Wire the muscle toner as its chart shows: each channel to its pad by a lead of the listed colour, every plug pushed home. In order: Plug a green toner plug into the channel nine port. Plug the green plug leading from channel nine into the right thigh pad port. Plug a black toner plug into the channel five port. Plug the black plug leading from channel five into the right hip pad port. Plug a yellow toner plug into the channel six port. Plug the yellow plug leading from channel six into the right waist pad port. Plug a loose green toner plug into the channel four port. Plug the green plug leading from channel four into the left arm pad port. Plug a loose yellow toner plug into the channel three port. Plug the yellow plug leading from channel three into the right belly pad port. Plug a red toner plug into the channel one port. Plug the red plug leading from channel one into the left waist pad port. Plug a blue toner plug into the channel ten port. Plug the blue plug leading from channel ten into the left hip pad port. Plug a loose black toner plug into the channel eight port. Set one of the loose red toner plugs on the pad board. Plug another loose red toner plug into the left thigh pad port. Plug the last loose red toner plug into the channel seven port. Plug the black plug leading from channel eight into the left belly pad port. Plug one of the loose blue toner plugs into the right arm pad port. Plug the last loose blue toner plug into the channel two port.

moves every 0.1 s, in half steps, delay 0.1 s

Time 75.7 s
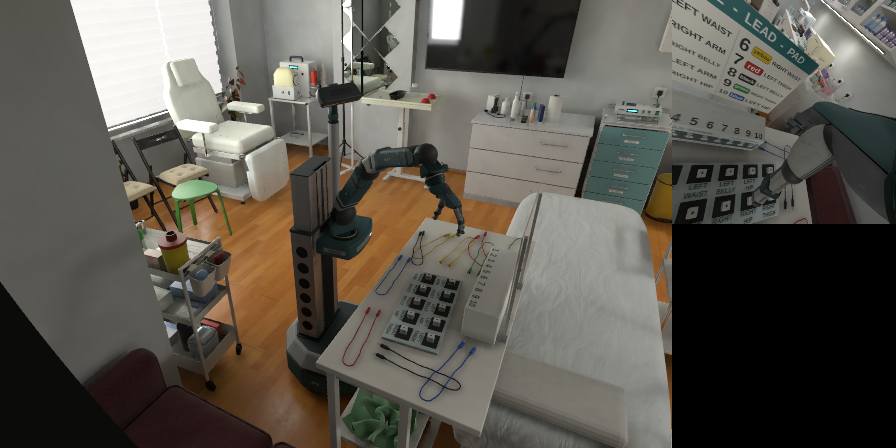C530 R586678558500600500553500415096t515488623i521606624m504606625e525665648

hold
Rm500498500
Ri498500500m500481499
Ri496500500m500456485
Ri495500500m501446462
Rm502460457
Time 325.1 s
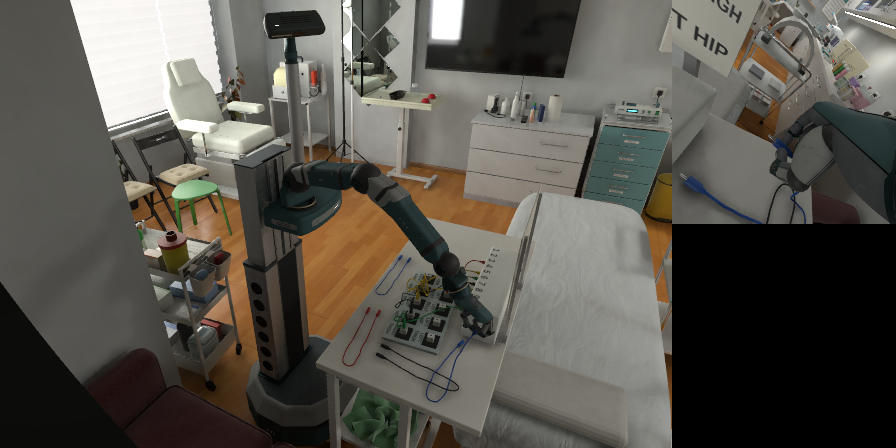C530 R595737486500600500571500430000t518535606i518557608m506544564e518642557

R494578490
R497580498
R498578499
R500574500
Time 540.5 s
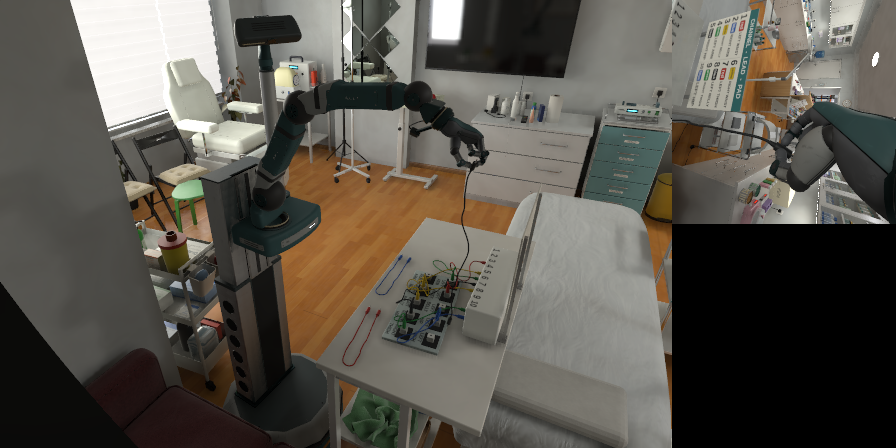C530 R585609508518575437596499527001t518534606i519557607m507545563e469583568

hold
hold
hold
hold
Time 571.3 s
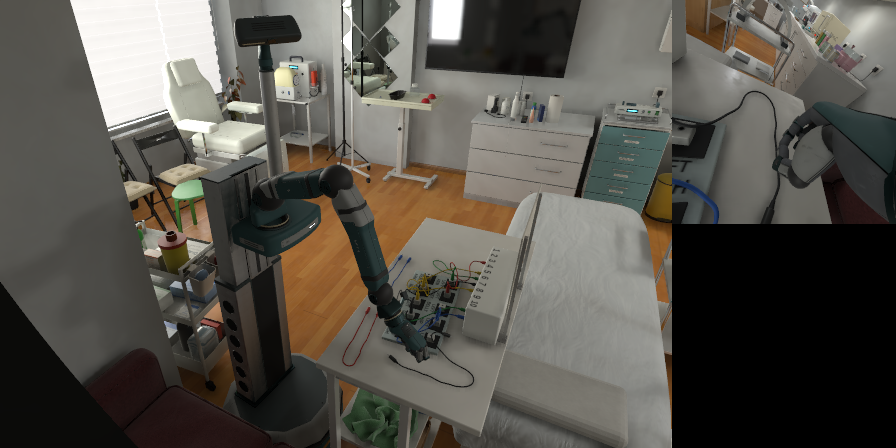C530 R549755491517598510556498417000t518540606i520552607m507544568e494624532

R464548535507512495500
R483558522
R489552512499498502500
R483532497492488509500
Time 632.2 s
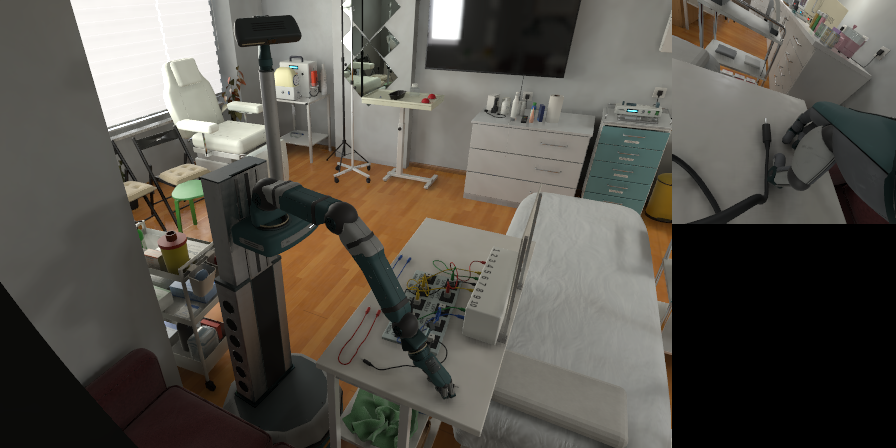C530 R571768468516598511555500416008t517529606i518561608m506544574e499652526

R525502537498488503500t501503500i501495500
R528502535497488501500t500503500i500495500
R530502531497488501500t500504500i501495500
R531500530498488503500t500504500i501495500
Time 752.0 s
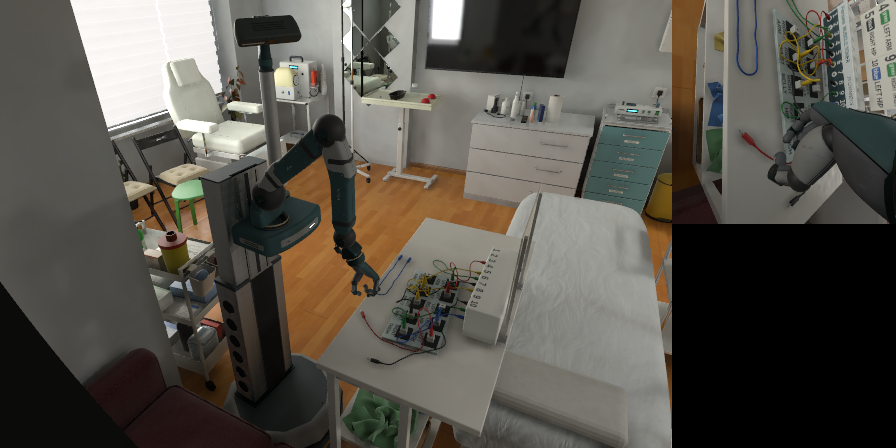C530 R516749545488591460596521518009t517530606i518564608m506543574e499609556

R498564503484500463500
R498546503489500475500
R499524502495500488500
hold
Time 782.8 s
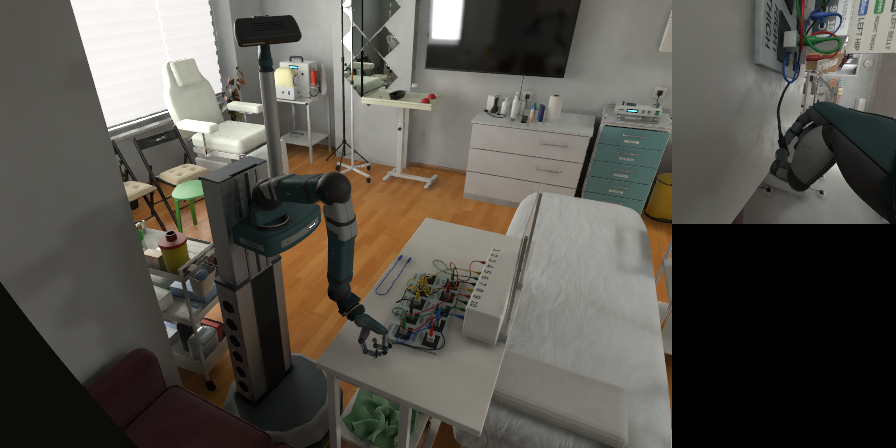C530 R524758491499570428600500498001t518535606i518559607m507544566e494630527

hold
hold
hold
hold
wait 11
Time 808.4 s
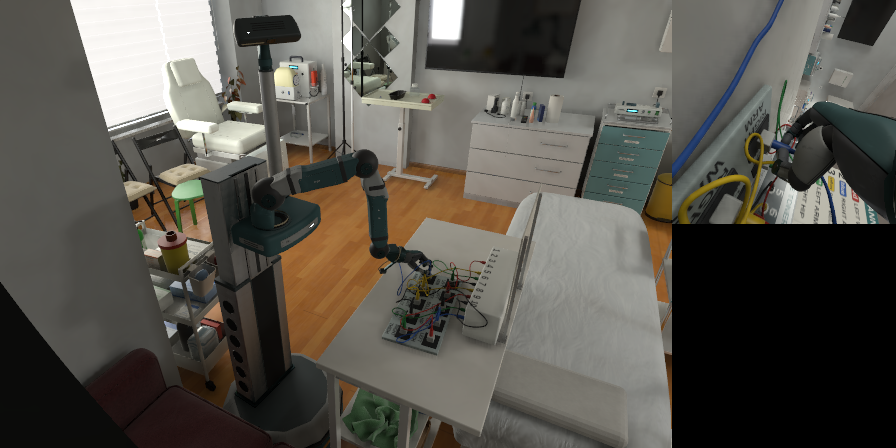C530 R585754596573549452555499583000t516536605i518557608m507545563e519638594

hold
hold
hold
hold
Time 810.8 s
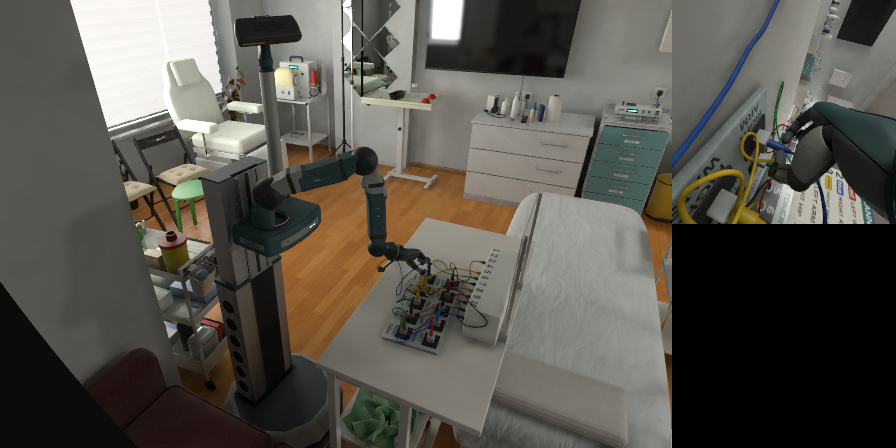C530 R582750598574549453554499584008t518530607i518564608m507544565e517632595

R470410520503496502500i500499499m500500506
R480416523516502509500i500499500m500500504
R484440528532510516500
R485478538549518524500
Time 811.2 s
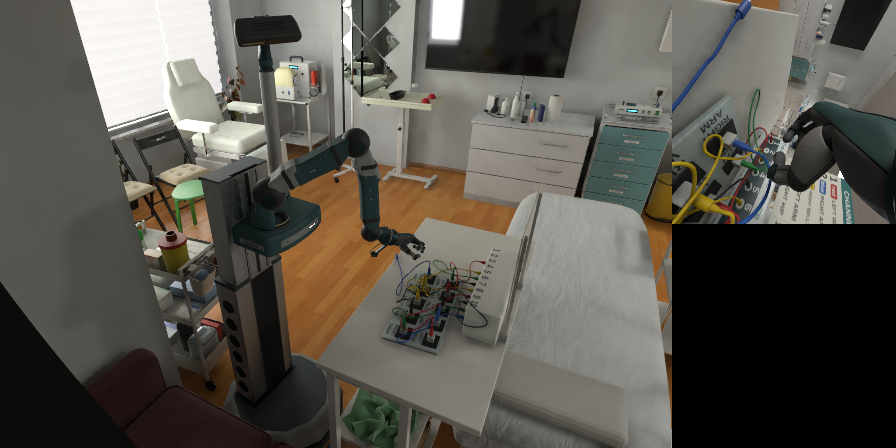C530 R576734603571556458554494584009t518529607i518564608m507544573e508615597

R483510546556524530500m500500501
R480524546560528532500
R477526547559532534500
R475526548557534533500
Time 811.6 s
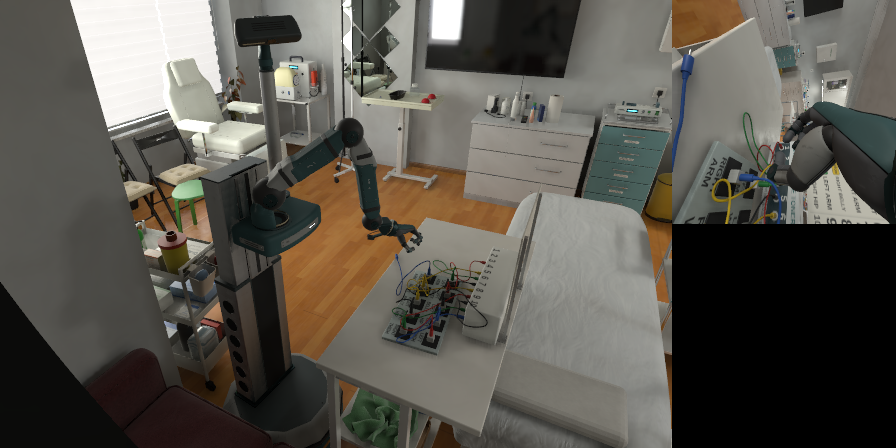C530 R571737613550583475572476565009t518529607i518564608m507543574e506612600

R475526548554536534500
R475528548553538536500
R473528547552540535500
R470528547550542534500
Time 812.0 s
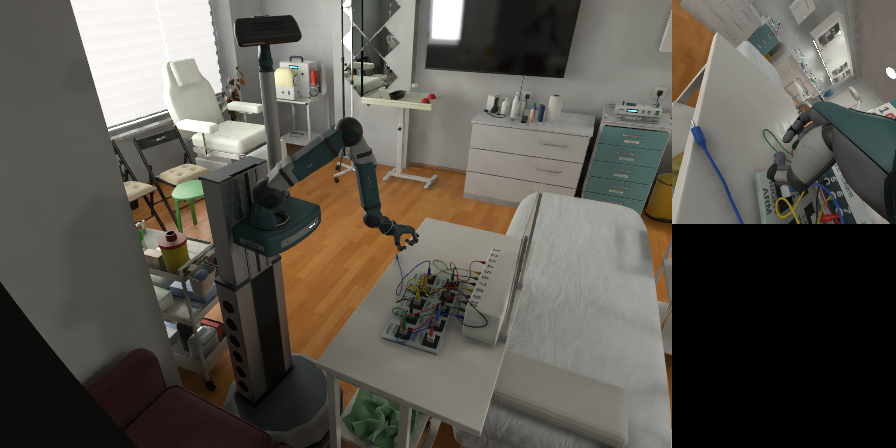C530 R565743624523597502592477532009t518529607i518564608m507543574e505614604

R469530545547544534500
R471532539539540532500
R477534533532534525500
R486538520519520515500
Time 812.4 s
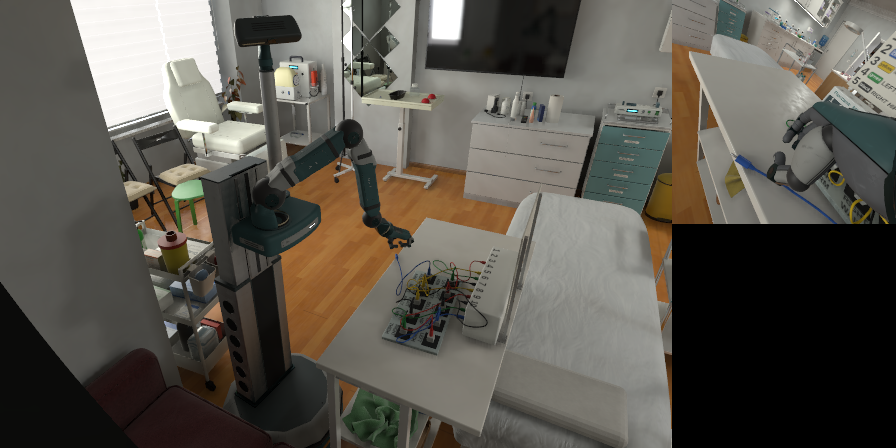C530 R558750633505595529600495498009t518529607i518564608m507543574e507617608

R494538506506508506500
R498524499
R500508500
hold
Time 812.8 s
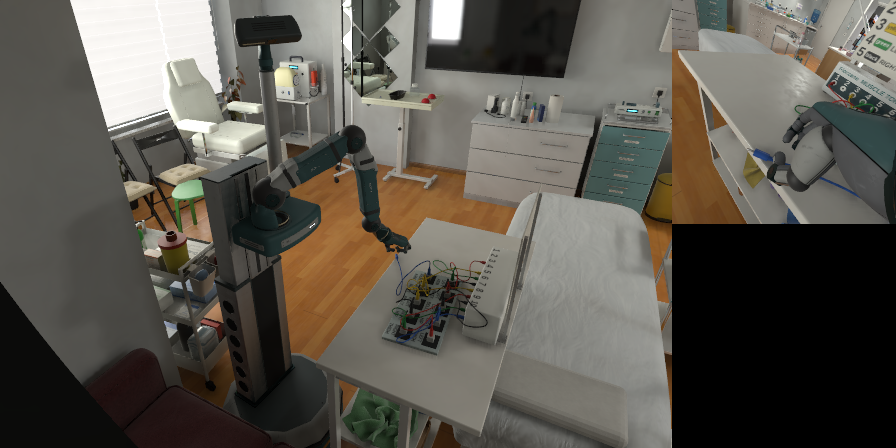C530 R557756635502594534600500492009t518529607i518564608m507543574e509622610

hold
hold
hold
R501516510497494501500
R501534519496490500500
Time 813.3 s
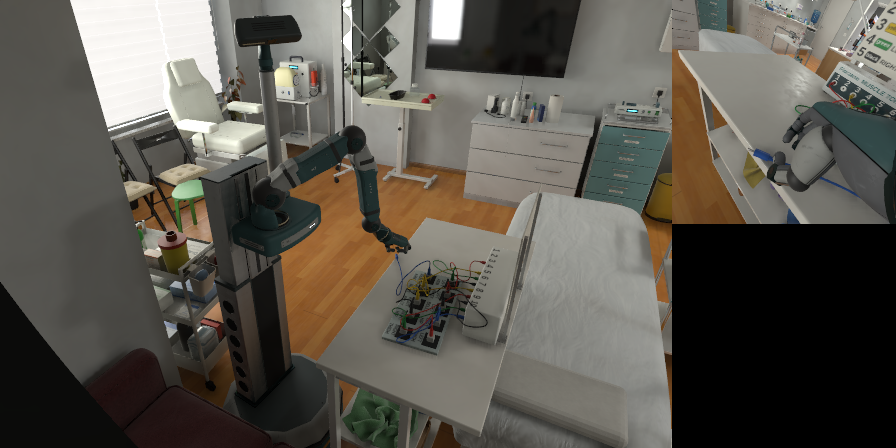C530 R557756636502594534600500492009t518529607i518564608m507543574e509623610

R500544523496490500500
R501544519496490500500
R498538511
R498530503t500505500i501495500
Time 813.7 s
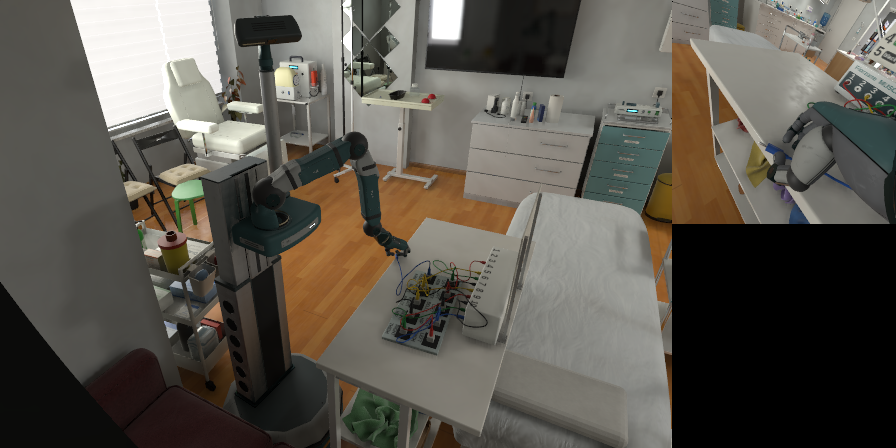C530 R557766640500595530600500500009t518529607i518564608m507543574e511631614

R500516500500500500500
Ri500495500
R498506499t499498499i500496501
Ri500496501
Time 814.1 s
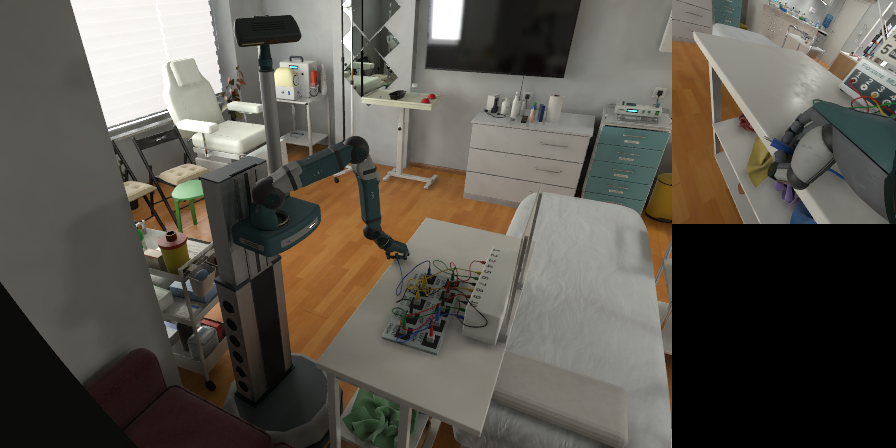C530 R557768640500595530600500500004t518532608i519559607m507543574e512633614

Ri500496501
Ri500496501
Ri500496501
Rt500502499i500501500
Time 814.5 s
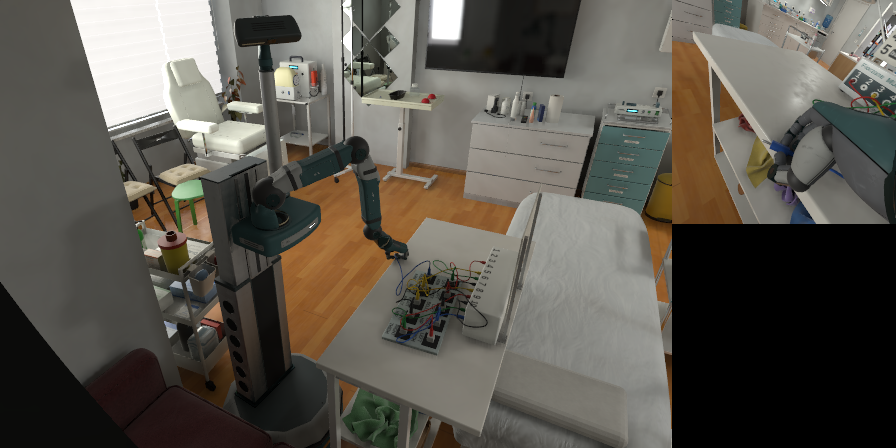C530 R557768640500595530600499500004t517530606i519554607m507543574e512633614

Rt500505498i500499499m500500498
Rt501507497i501497498m500500497
Rm500500497
R501502498t500504498m500500497
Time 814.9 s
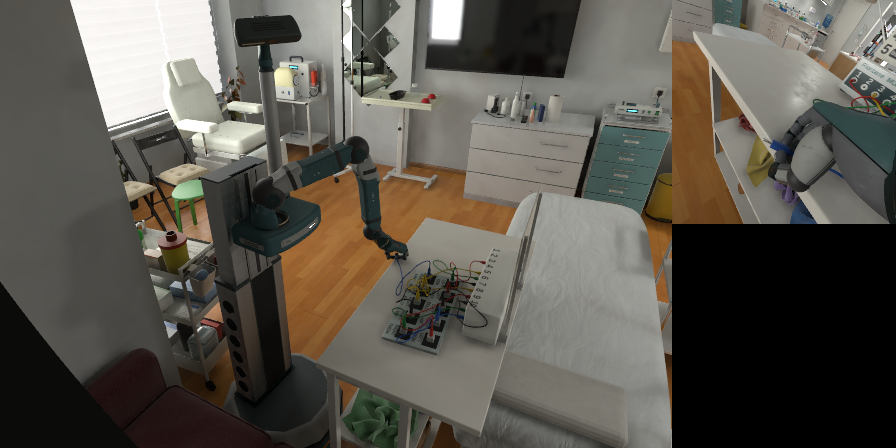C530 R557768640500595530600500500001t518533606i519555606m507544572e512633614

R514492496500502500500m500500497
R529484489500504500500m500500497
R552484482500508500500
R569490477501510498500t497507494m500500497
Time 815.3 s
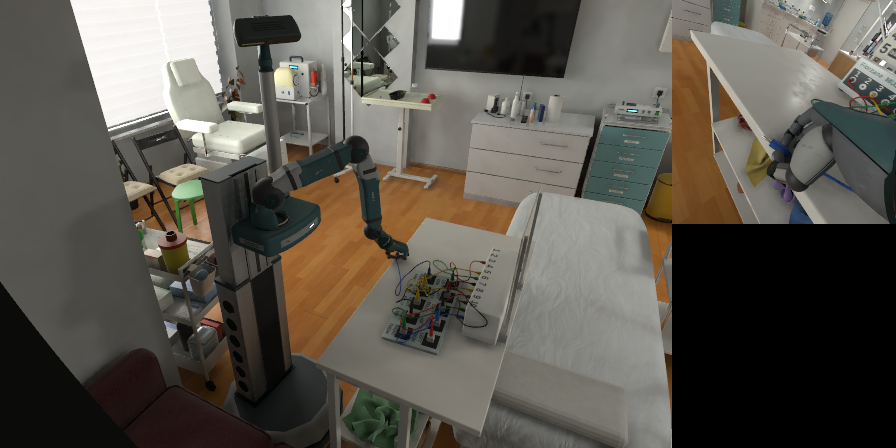C530 R559767638500595530600501499005t522527611i520553606m507544568e512632612

R568502479501508498500t495512491m500500497
R560516484502506497500
R551518488t492520489i499502501m500500501
R509506501499500502500t492514489i498513503m500500506 B500500500
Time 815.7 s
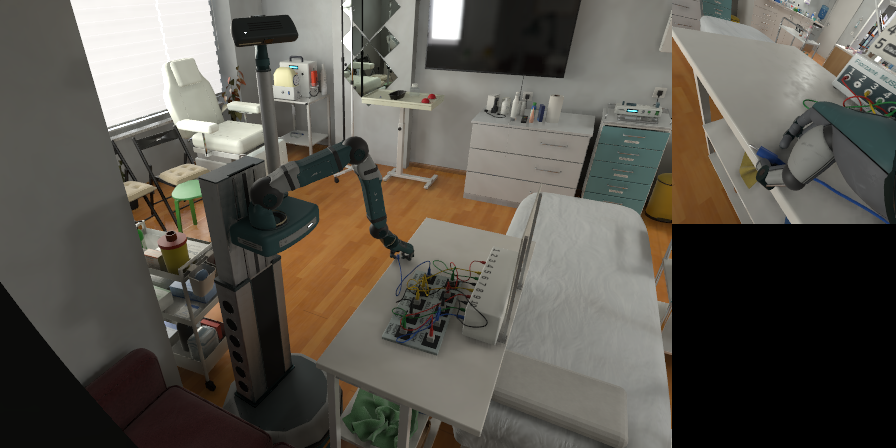C530 R563766636499595530600503495019t529513617i520551605m507544565e513633610

Rt492510490i497518502m500498505
Rt492507492i498515501m499500506
Rt490506494i499508500m499501504
Rt487509493i499505501
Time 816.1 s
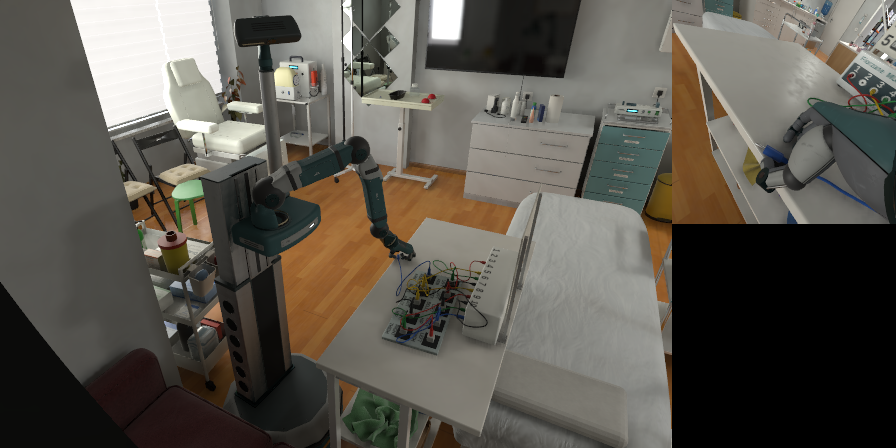C530 R563768637497596529600504496025t528515612i517568607m506543572e513633611

Rt484498500i500496501
Rt486498501i501493501
Rt487503500i500499499
Rt489509499i500500498m500500497
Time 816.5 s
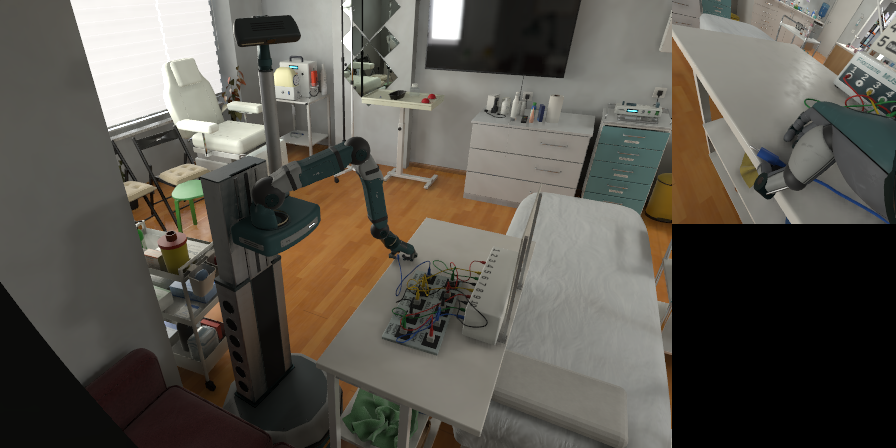C530 R564767636498595530600504495032t526507614i518565608m506544574e513632610

Rt490512498i500499498
Rm501500497
Rm501500497
Rm500500497
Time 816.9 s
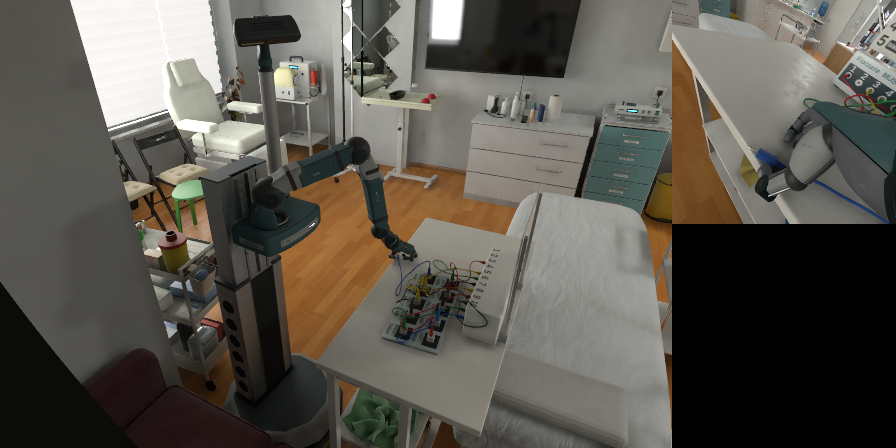C530 R564767636498595530600504494031t525508613i518564606m507544570e513632610

Rm500500497
Rm500500497
Rm500500497
Rm500500497
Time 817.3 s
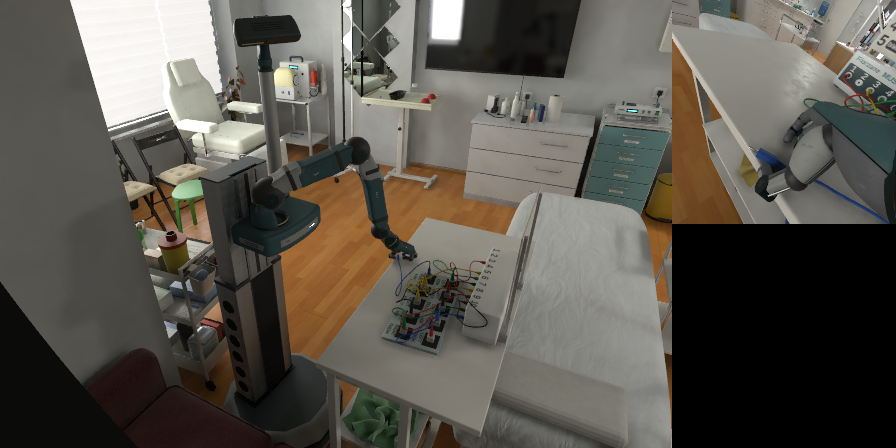C530 R564767636498595530600504494031t525508613i518564606m507544566e513632610

Rm500500497
Rm500501498
Rt491511499
hold
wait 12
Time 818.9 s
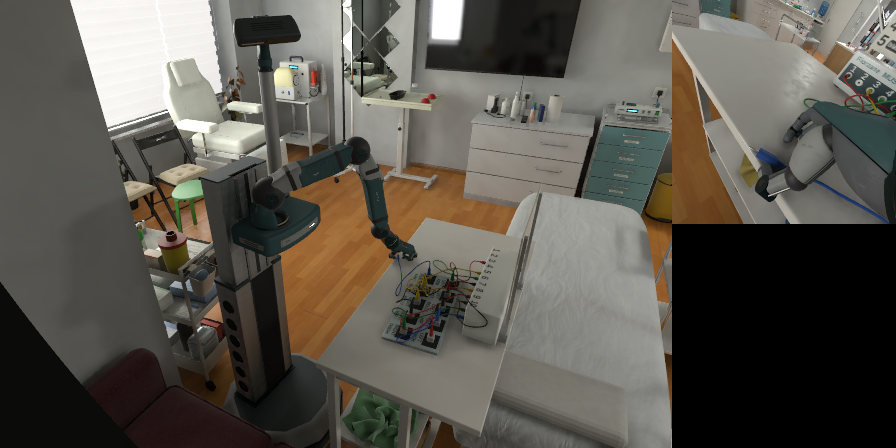C530 R564767636498595530600504495031t525508614i518564606m506545563e513632610

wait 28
R503502499
R496500502500496496500t491510499i500501500
R489500507t491511499
R483500509500494496500i499500500
R482500511500494496500t493508498i500497500
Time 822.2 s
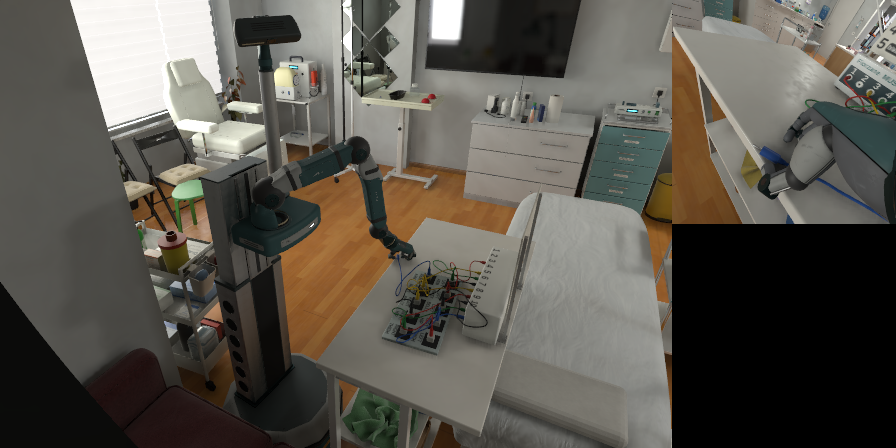C530 R562767638499595530600502497025t521514613i518565606m506545563e512632611

R483504509500494496500t495506496
R489508507500496496500t497504496
R494506503t498502496i500499500
Rt500505497i499506502m500497509
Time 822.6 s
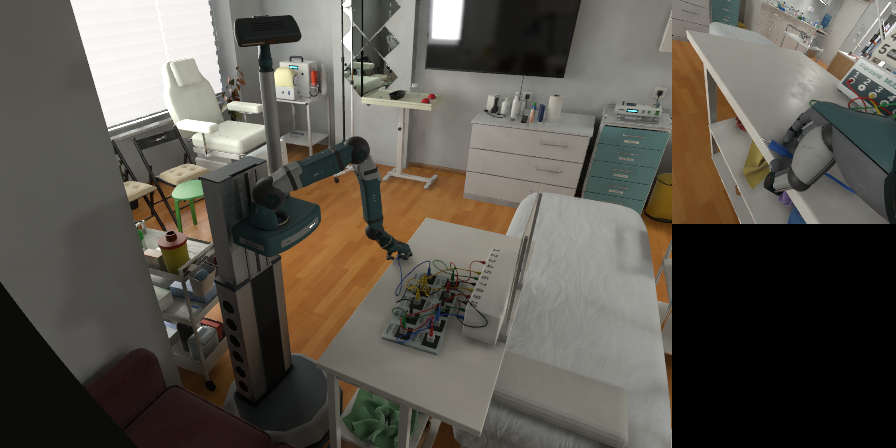C530 R559768639501595530600499499018t517520609i518562606m506545563e512633613

hold
Rt500505498m500499508
Rt500506497m500502504
Rt500506497i500502501
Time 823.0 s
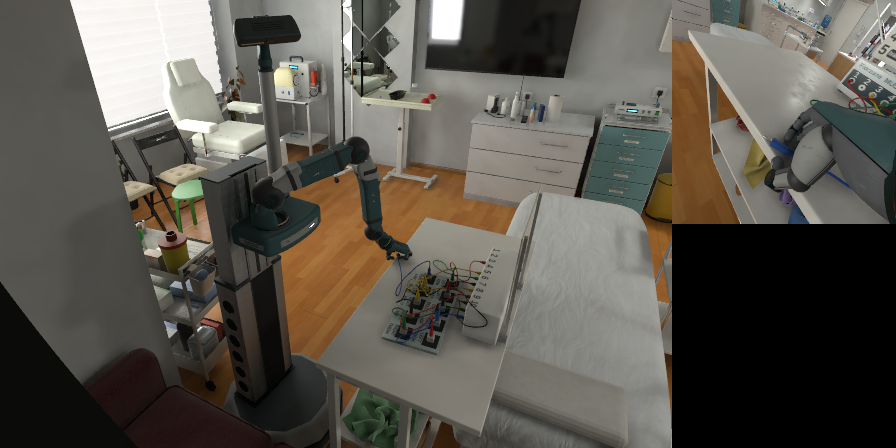C530 R559768639501595530600499500016t518523608i517567607m506543573e512633613

R503500502t499503498i500496501
Rt499502499
Ri500496501
Ri501495500
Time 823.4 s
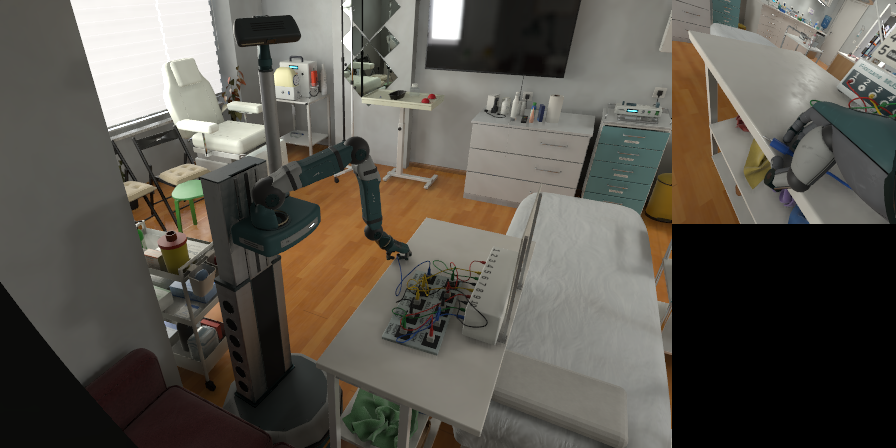C530 R559768639501595530600499500015t518523608i518564608m507544574e512633613

Rt499502498i501495500
Ri501495500
Ri500495500
Ri500496501
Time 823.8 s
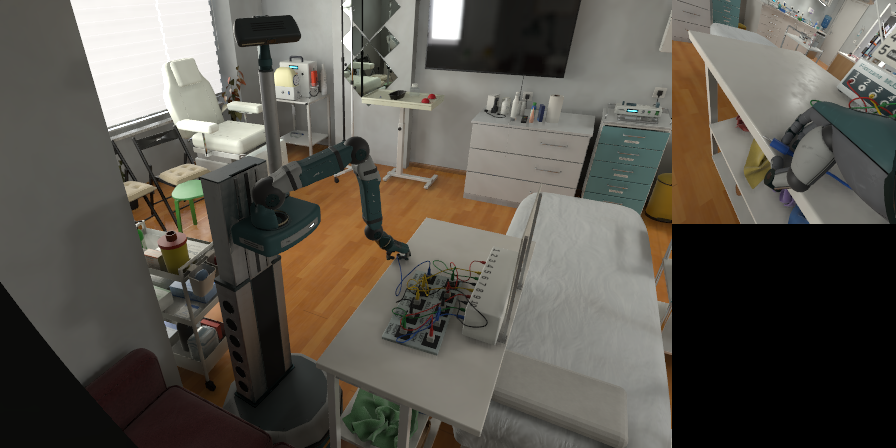C530 R559768639501595530600499500012t518523608i519557607m507544574e512633613

Ri500496501
Ri501496501
Ri500500499
Rt499505498i500499499m500500499
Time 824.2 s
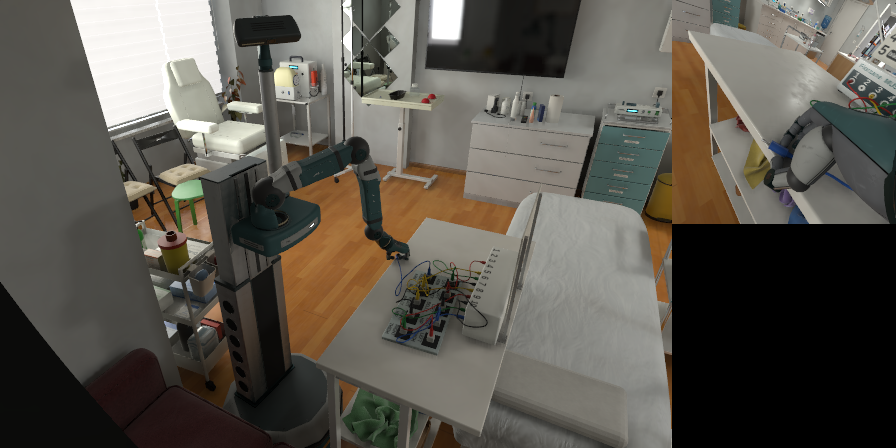C530 R559768639501595530600499500010t518523608i519553608m507544574e512633613

Rt499507497i500498498m500500497
Rt499508497i501496498
Rm500500497
Ri500499499m500500497
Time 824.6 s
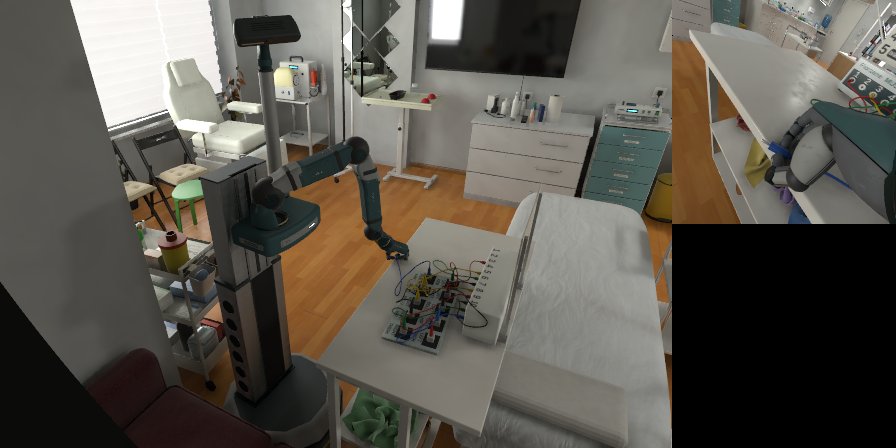C530 R558768639501595530600499500005t519527608i520551606m507544571e512633613

Rm500500497
Rm500500497
Rm500500497
Ri500499500m500500497
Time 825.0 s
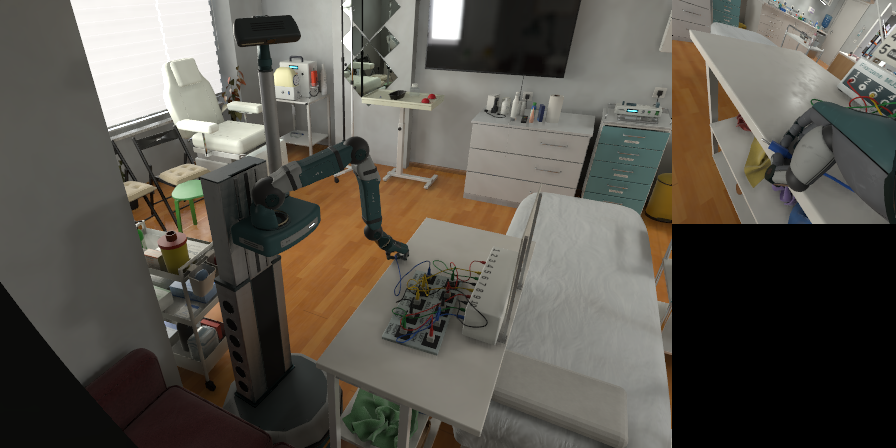C530 R558768639501595530600499500005t520527608i519551605m507544567e512633613

Rm500500497
Rm500500497
Rm500501498
R506498501
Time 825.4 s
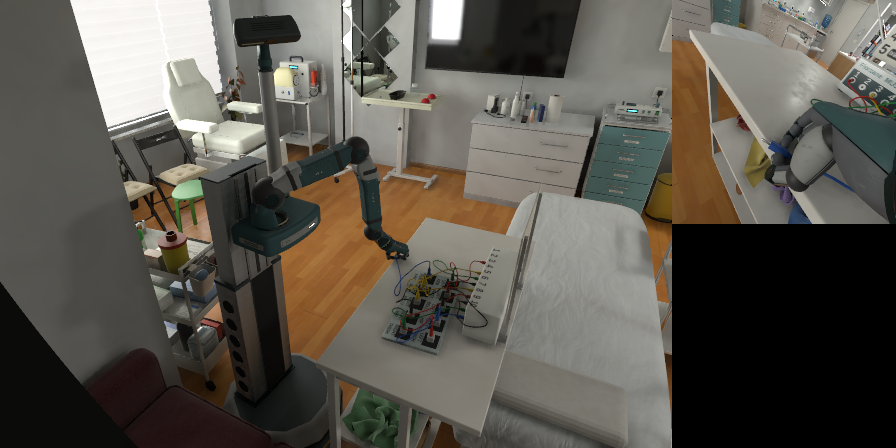C530 R558768639501595530600499500006t520527608i519551606m507545563e512633613

R505488503
R502476504
R503462502
R500462500t500504498i501495499
R499474502t500501499i501496499
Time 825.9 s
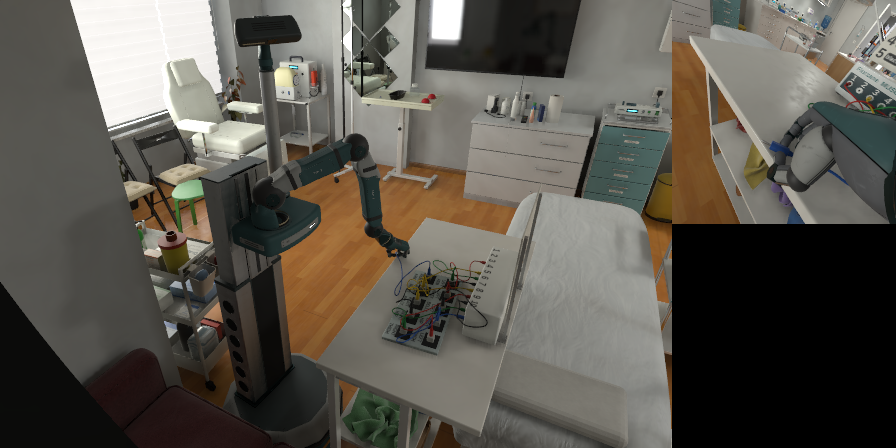C530 R559762639501595530600499500004t518530606i519553607m507545563e510627612

Rm500500502
Rt499500500m500499503
hold
hold
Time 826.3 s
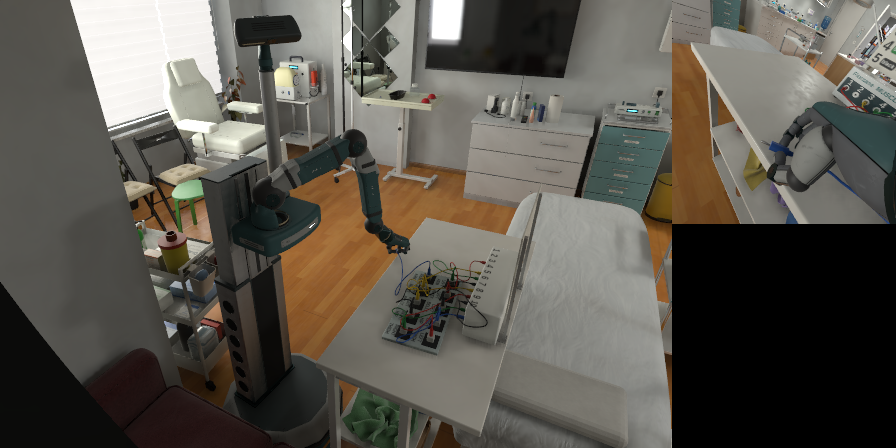C530 R559760639501595530600499500004t518530606i520553608m507544565e510626612

hold
hold
R500500500
hold
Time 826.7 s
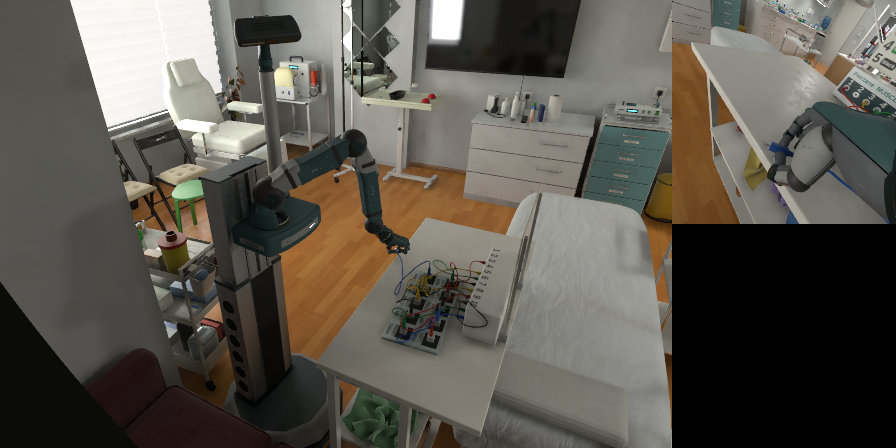C530 R559760639501595530600499500003t517529607i520552608m507544566e510626612

hold
R524506491500504500500
R549512483500508500500
R559516479500510500500
R554520476500510500500t501501499m500500501
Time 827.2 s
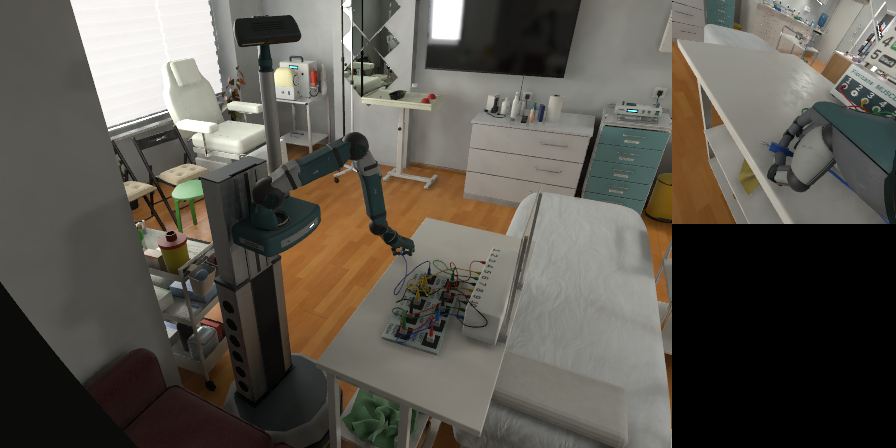C530 R567763637502595530600500495003t517529607i520552608m507544566e512630610

R535528483i500496497
R515532490i500496498m499500500
R502522497t499500500i500499500m500500499
R501508498503502499500t499499500i500501500
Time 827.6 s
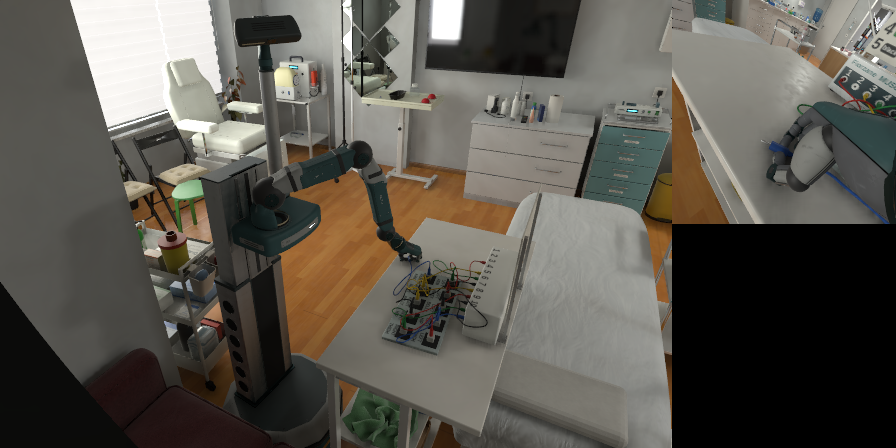C530 R572768635503595530600500493003t519530606i519552608m506544566e514635609

R499506497513514498500t498498501i500502500
R498506499525526496500
R497508498536534491500
R497508498542536487500
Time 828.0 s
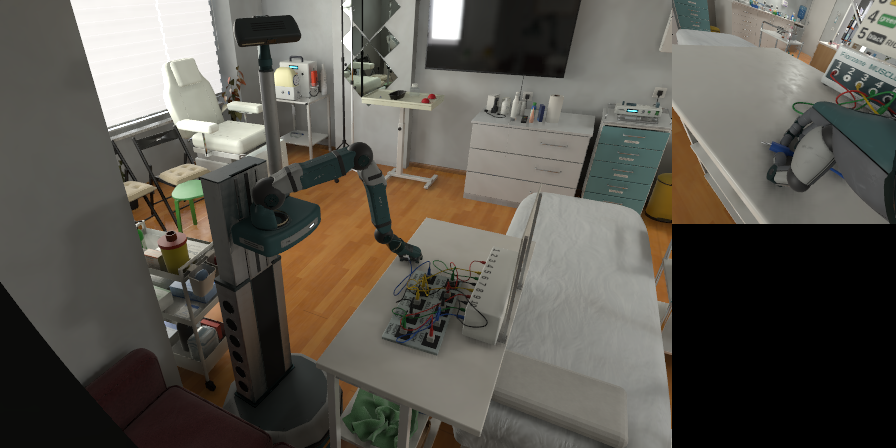C530 R572768635512589544597499477005t517529606i519555608m507544566e515638608

R497508498545534487500t500498502i501500500
R498510499541528485500t500495502i501502500
R498508499525516489500t499494502
R498506499509506496500t498494502i500502500
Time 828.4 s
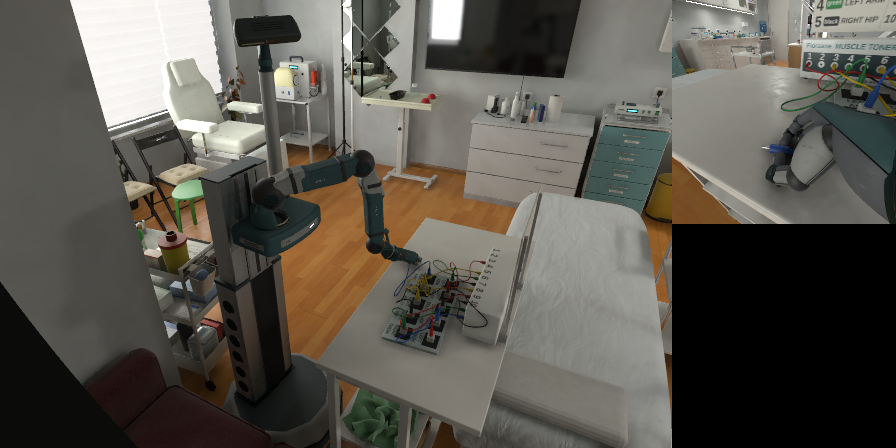C530 R572767635529573562591499458007t519527606i520556608m507544566e517645609

Rt497495502
Rt497495502
Rt496495502
hold
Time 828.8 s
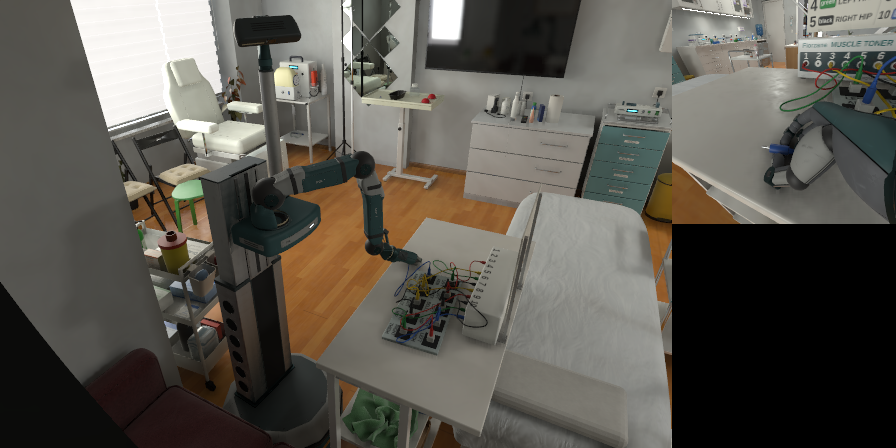C530 R572767636530572563591500457010t519525606i520557608m507544566e517645609

Rt498502501i498506500m499500509
Rt498503500
Rt498503500
Rt499505500m500500502
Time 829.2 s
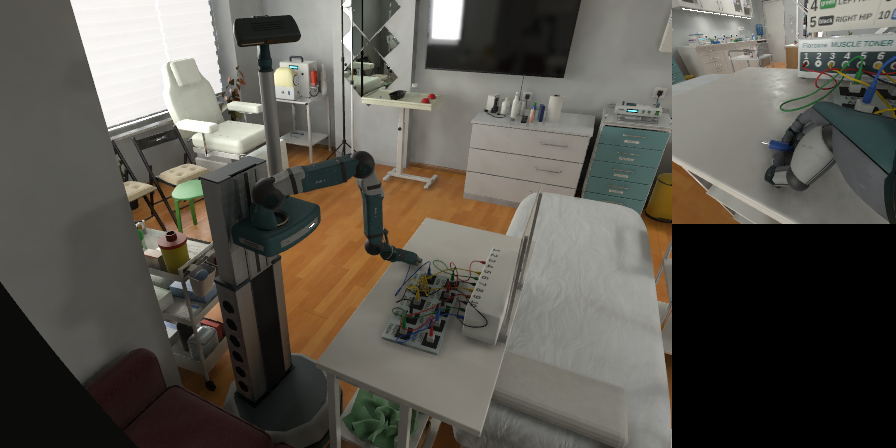C530 R572767636530572563591500458010t519527606i518561607m506544573e517645609

Rt499501499i500498500
Rt499503499i501495499m500500498
Rt499504498i501494498m500500497
Rm500500497
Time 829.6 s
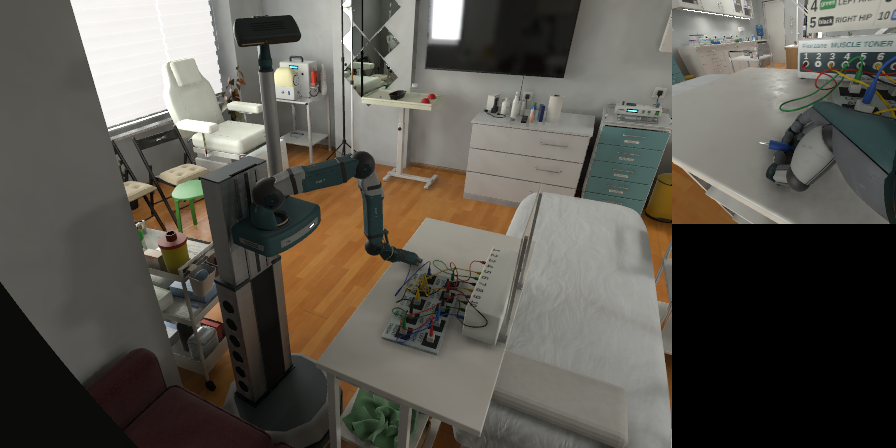C530 R572768635530572562591499458004t519531605i519558606m506543571e517645609

Ri500497500m500500497
Rt498498501i499501502m500500497
hold
R500504500497498501500t499499501m500500501
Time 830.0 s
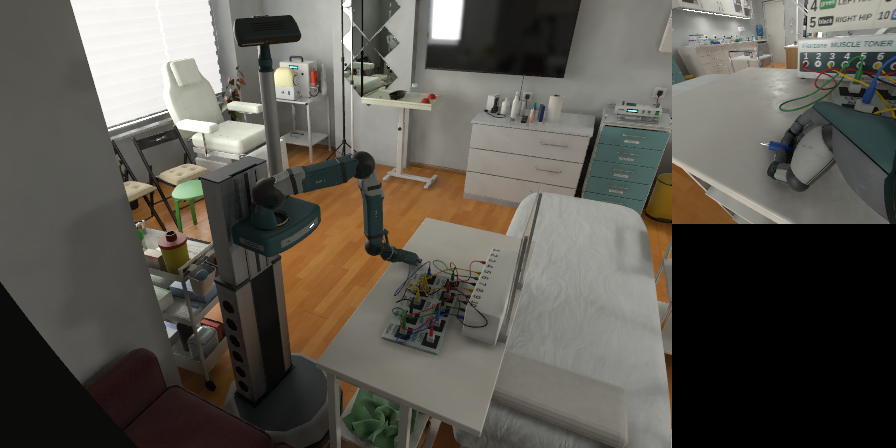C530 R572767635530572562591499458003t519531605i519556606m506543568e517645609

R502506501491494504500i500501501m500500503
R502506501490494506500
R502506501493496505500m500500502
Ri499502501m500500502
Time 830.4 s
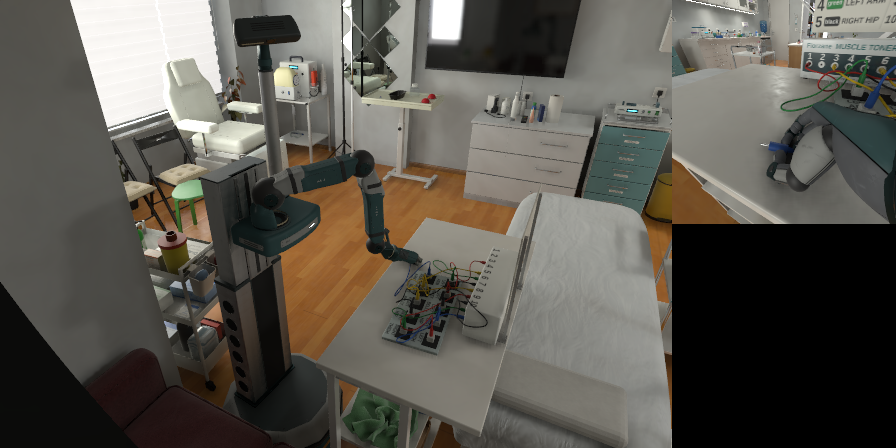C530 R572768635526576559592499461004t519531605i519557606m506543570e517643608

Rt498502501i499504502m500500502
Rt498502500m500500502
Rt499501500i500500501m500501503
Rt499502499i500497500m500501500
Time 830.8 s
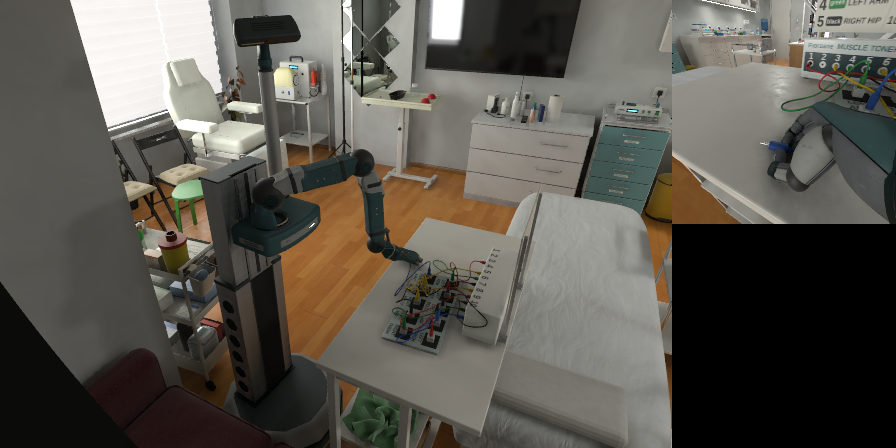C530 R572768635526577559592499461003t519532606i519558607m506543572e516643608

Rt499504499i500495499m500500497
Rt499505499
Ri501495499m500500497
Rt499505498m500500497
